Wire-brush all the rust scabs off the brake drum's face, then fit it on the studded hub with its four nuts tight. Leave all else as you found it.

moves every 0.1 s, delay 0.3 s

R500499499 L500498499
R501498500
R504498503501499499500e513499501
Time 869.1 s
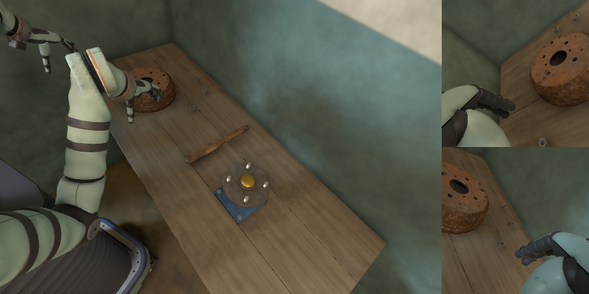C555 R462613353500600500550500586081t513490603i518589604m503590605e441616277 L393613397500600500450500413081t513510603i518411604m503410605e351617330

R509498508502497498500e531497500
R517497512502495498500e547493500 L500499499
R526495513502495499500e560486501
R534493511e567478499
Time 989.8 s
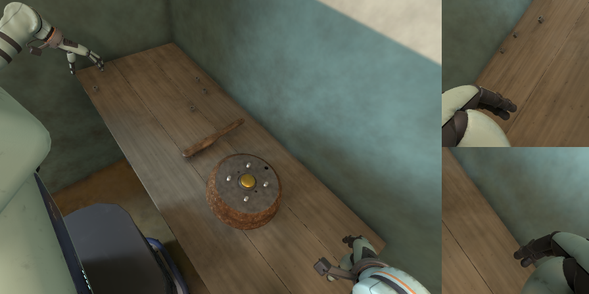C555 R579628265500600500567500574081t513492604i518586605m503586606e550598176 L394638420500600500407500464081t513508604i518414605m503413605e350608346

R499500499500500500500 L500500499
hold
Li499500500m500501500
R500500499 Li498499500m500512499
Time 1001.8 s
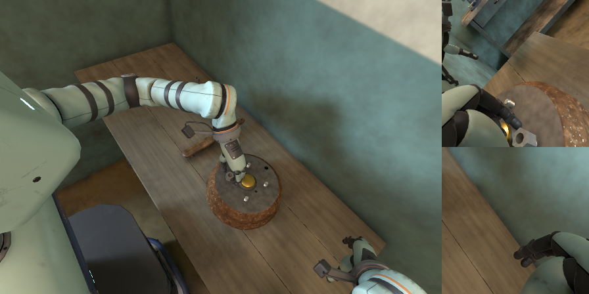C555 R579628265500600500567500574081t513492604i518586605m503586606e550596175 L520626314499600500439499579021t513484605i513437606m505463562e450608368

L488496548500485500500
L487499552500484500500
L486499552501484500500
L486498552501484500500
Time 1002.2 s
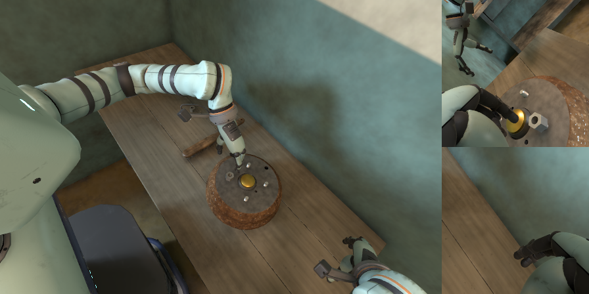C555 R579628265500600500567500574081t513492604i518586605m503586606e550596175 L517621330499600500427499568036t512494605i513427606m505463562e441605374

L487498552500484500500e472498506
L487499552500484500500e475499504
L487499552501483500500e478497503
L487499552501483500500
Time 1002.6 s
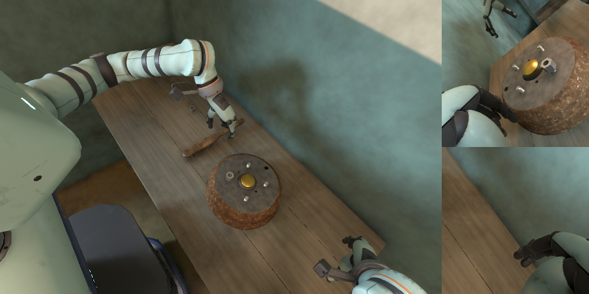C555 R579628265500600500567500574081t513492604i518586605m503586606e550596175 L513621350499600500414499551036t512494605i513427606m505463562e426603379

L487499551501484500500
L487499551501484500500
L487498552501483500500
L487499552501483500500
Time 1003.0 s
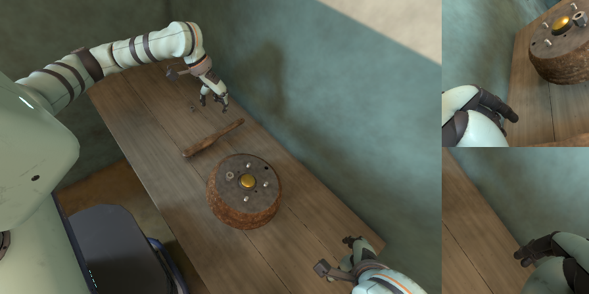C555 R579628265500600500567500574081t513492604i518586605m503586606e550596175 L507621376499600500403499525036t512494605i513427606m505463562e417601380

L487501551501484500500
L488505550501484500500
L488509550501483500500
L488513549501483500500
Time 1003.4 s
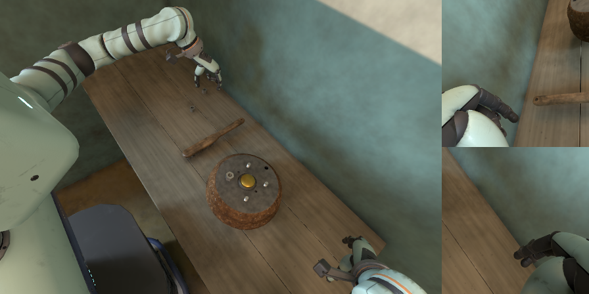C555 R579628265500600500567500574081t513492604i518586605m503586606e550596175 L502621399499600499400499500036t512494605i513427606m505463562e412599381

L488517548501483500500
L489520546501483500500
L490522545501484500500
L490521543501485500500
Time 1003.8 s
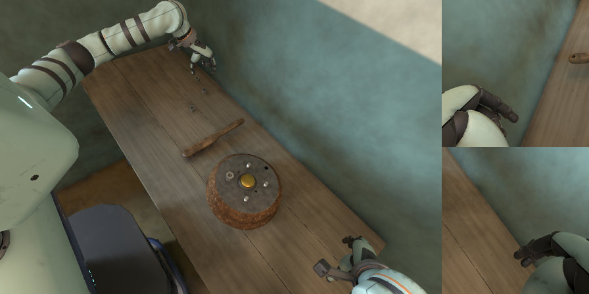C555 R579628265500600500567500574081t513492604i518586605m503586606e550596175 L498626419499600499403499478036t512494605i513427606m505463562e414599381

L491519537501486500500
L494513527502489500500
L497508517502493500500
L499504507
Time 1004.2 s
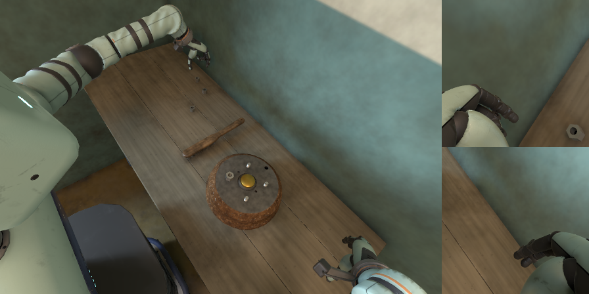C555 R579628265500600500567500574081t513492604i518586605m503586606e550596175 L493636439500600499410499455036t512494605i513427606m505463562e421600380

hold
hold
hold
hold
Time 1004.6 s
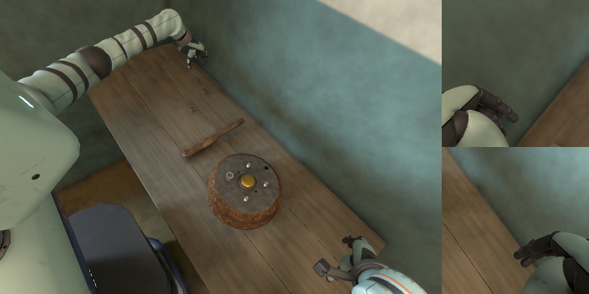C555 R579628265500600500567500574081t513492604i518586605m503586606e550596175 L492640446500600500415500448036t513494605i513427606m505463562e424600380

hold
L500497498
hold
L500498498
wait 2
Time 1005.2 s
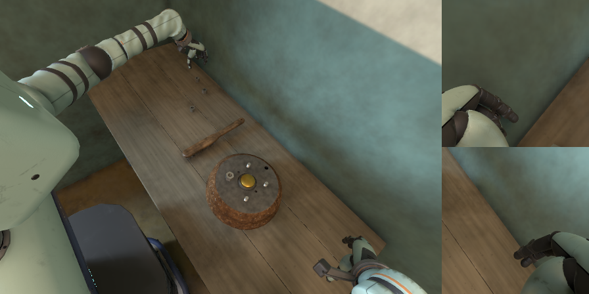C555 R579628265500600500567500574081t513492604i518586605m503586606e550596175 L493640446500600500415500448036t513494605i513427606m505463562e424600380

hold
L498505498t500495500i500503500
L498513498t500489500i500509500
L498520499t500489500i500510500
L498523499500499500500t500490500i500510500
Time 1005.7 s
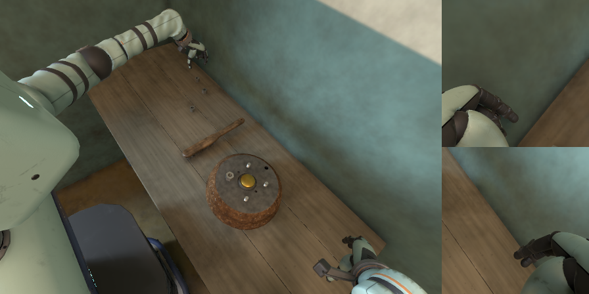C555 R579628265500600500567500574081t513492604i518586605m503586606e550596175 L492642446500600500415500448033t513492605i513429606m505463562e424601380

L498522499t500490500i500512500
L499520498t500491500i500507500
L499516498t500496499i500506499
L499511498t500498499i500506499
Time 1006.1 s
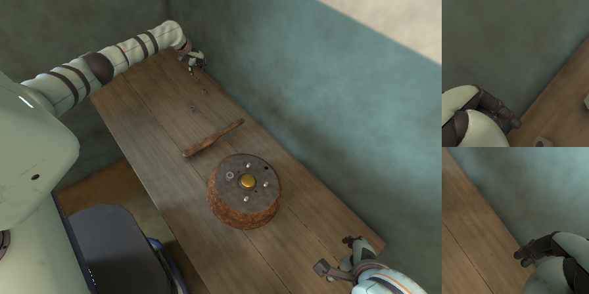C555 R579628265500600500567500574081t513492604i518586605m503586606e550596175 L492651446500600500415500447016t513481605i513441606m505463562e425605379

L499505499t501492498i501511497m500500499
L499501499t502485495i503518494m500500497
Lt502480493i503520492
Lt502483495i503516494m500500497
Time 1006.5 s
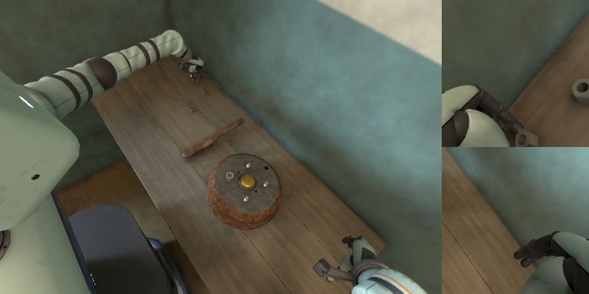C555 R579628265500600500567500574081t513492604i518586605m503586606e550596175 L492657446500600500415500447008t513476604i513448605m505463562e427607378

Lt501486496i502514495m500500497
Lt501489496i502511496
Lt500492498i501508498m500500497
Lt500494498i501506498
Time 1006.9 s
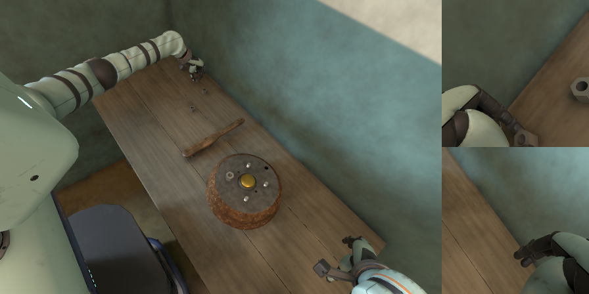C555 R579628265500600500567500574081t513492604i518586605m503586606e550596175 L492657446500600500415500447007t513475604i513449605m505463558e427607377

L499497499t500494499i501505499m500500498
L499489499t501495499m500500498
L500480497t501494499
L502475489t500495499i500505499
L506476480t500497499i500503499m500500501
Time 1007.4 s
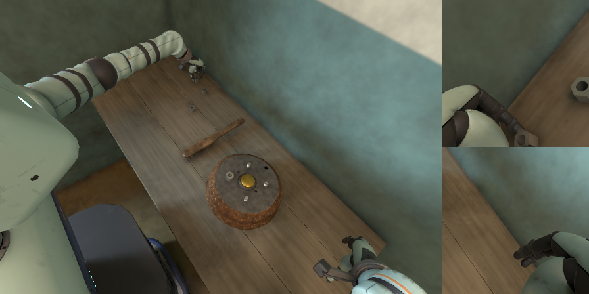C555 R579628265500600500567500574081t513492604i518586605m503586606e550596175 L492656446499600500415500447008t513476604i513448605m505463555e426607378

L511480468500499500500t500498499m500500502
L515486457i500502499m500500503
L517488452m500500503
L518488451499499500500t501493499i501506499
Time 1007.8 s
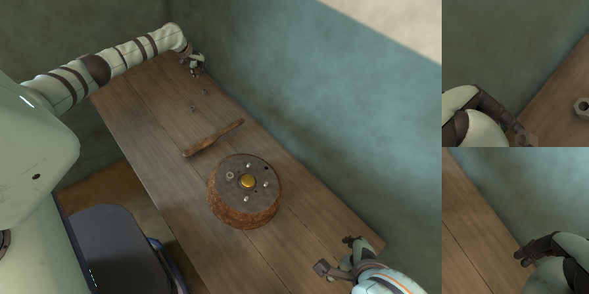C555 R579627265500600500567500574081t513492604i518586605m503586606e550596175 L494647440499600501415500447008t513476604i513448606m505463554e419606379

L518488452t501490498i502510497m500500499
L517489452499499499500t501489497i502512496m500500497
L517488452t501491498i502511497
L518488451499499500500t501493499i501508498m500500498
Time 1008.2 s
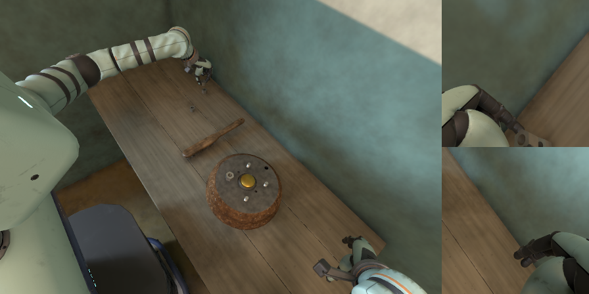C555 R579628265500600500567500574081t513492604i518586605m503586606e550596175 L502642417499600501416500445007t513475604i513448606m505463557e414606379

L518488452t500494499i500507498
L518488452500499500500t500495499i500505499
L517488452t500496499i500503499m500500501
L517487453499499500500t500497499m500500502
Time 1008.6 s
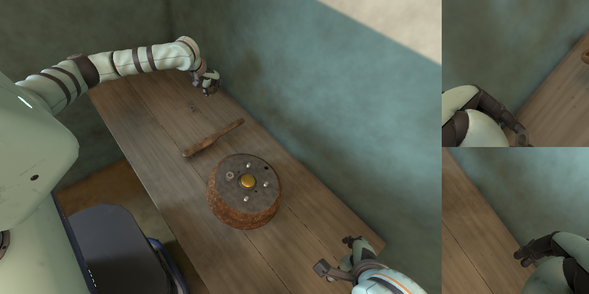C555 R579628265500600500567500574081t513492604i518586605m503586606e550596175 L509638398499600500417500444008t513476604i513449606m506463554e417607379

L517488453499499500500t500498499i500503499m500500503
L517488453i500502499m500500503
L517488453500499500500t500498500m500500503
L517488452t500497500
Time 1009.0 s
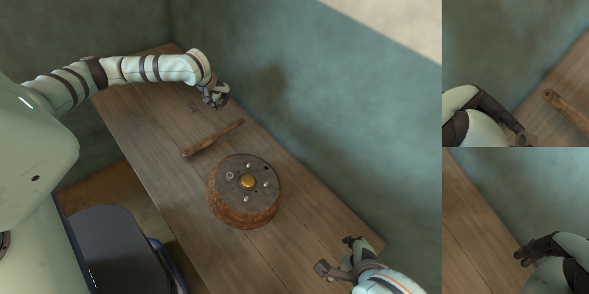C555 R579628265500600500567500574081t513492604i518586605m503586606e550596175 L517633375499600501418500442008t513476604i513448606m506463556e427607377

L517488452499499500500t501493499i501506499
L517488453499499500500t501491498i501508498m500500498
L517488453t501493498i501507498
L516488454500499500500t501495499i501505499m500500498e538494481
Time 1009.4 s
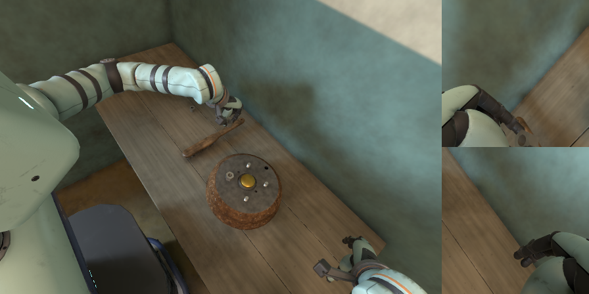C555 R579628265500600500567500574081t513492604i518586605m503586606e550596175 L525628354499600501419500441008t513476605i513448605m506463559e442605374

L514489457t500497499i500504499
L513490462499499500500i500503499m500500501
L509492472t500498499
L505494482i500502500m500500502
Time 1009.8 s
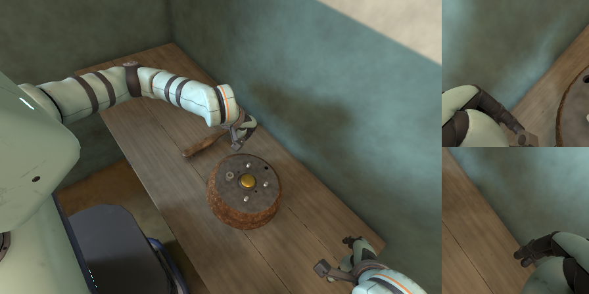C555 R579628265500600500567500574081t513492604i518586605m503586606e550596175 L531624336499600501420500440008t513476604i513448606m506463556e459601366

L501496492t500498500m500500502
L499498498t500495499i501504499
Lt500496500
hold
